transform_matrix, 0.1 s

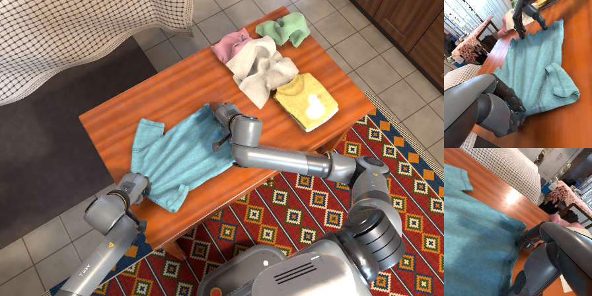R 555 -161 778, 1 0 -100, 99 -11 1, 88, tips 17 -5 123, 28 95 127, 6 103 125, -18 103 121. L 486 154 791, 0 0 -100, -69 72 0, 0, tips 16 -44 121, 24 -56 124, 6 -56 124, -13 -52 121. Base. Camera 143 74 1834, 32 -17 -93, -50 -87 -1
right matrix: 0.108 0.994 0.011 0.555 0.994 -0.108 -0.001 -0.161 0.001 0.011 -1.000 0.778; gripper: 0.088; thumb: 0.017 -0.005 0.123; index: 0.028 0.095 0.127; middle: 0.006 0.103 0.125; ring: -0.018 0.103 0.121
left matrix: -0.725 -0.689 -0.001 0.486 -0.689 0.725 0.004 0.154 -0.002 0.004 -1.000 0.791; gripper: 0.000; thumb: 0.016 -0.044 0.121; index: 0.024 -0.056 0.124; middle: 0.006 -0.056 0.124; ring: -0.013 -0.052 0.121
base: 0.000 0.000 0.000

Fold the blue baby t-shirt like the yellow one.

right matrix: 0.109 0.994 -0.001 0.554 0.994 -0.109 -0.004 -0.162 -0.004 0.000 -1.000 0.778; gripper: 0.083; thumb: 0.016 -0.002 0.124; index: 0.028 0.090 0.128; middle: 0.006 0.101 0.125; ring: -0.018 0.101 0.121
left matrix: -0.725 -0.689 0.011 0.486 -0.689 0.725 0.008 0.152 -0.013 -0.002 -1.000 0.789; thumb: 0.021 -0.069 0.108; index: 0.023 -0.039 0.117; middle: 0.006 -0.048 0.120; ring: -0.013 -0.051 0.121
